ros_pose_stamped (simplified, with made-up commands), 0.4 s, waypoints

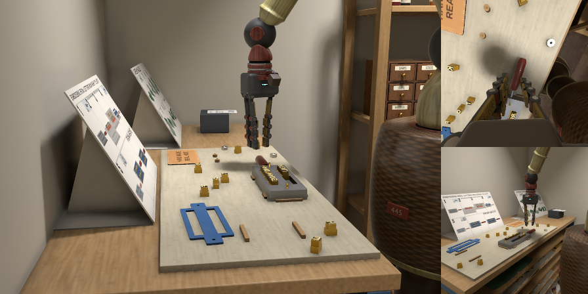R 376 -321 929, 0 1 -100, -100 8 0, 26. Base. Camera 1088 713 1197, -48 -85 -22, -87 50 -1
pose: {position: {x: 0.3756, y: -0.3214, z: 0.9286}, orientation: {x: -0.679, y: 0.734, z: 0.003, w: 0.006}}
gripper: {position: 0.0264}
base: {forward: 0.0000, left: 0.0000, turn_left: 0.000}

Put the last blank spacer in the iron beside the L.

pose: {position: {x: 0.3398, y: -0.4731, z: 0.9227}, orientation: {x: -0.786, y: 0.618, z: 0.001, w: 0.000}}
base: {forward: 0.0002, left: 0.0000, turn_left: 0.000}
